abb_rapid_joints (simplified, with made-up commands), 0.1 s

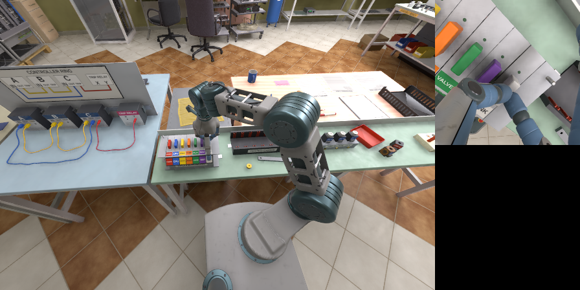R joints 65 -112 30 80 13 66 126, 472 154 170, 11 -3 -99, -3 -100 2, 0, tips 0 -6 156, 104 0 152, 0 6 156, -103 0 153. Torso joints 574. Base. Camera 14 156 737, 59 -6 -81, -10 -99 0
MoveAbsJ [65.0,-111.9,29.9,80.5,13.4,65.9,126.1], v10, fine, tool0;
g_MoveTo 0.0;
Set_thumb [0.0,-6.1,156.1];
Set_index [104.0,0.0,152.1];
Set_middle [0.0,6.5,156.4];
Set_ring [-103.2,0.0,152.7];
Set_torso [574.5];
Set_base [0.0,0.0,0.0];

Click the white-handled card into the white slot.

MoveAbsJ [63.2,-110.6,27.9,79.2,15.4,69.1,124.4], v150, fine, tool0;
g_MoveTo 4.7;
Set_thumb [0.0,-19.1,157.1];
Set_index [123.0,0.0,139.1];
Set_middle [0.0,18.5,156.4];
Set_ring [-119.2,0.0,142.7];
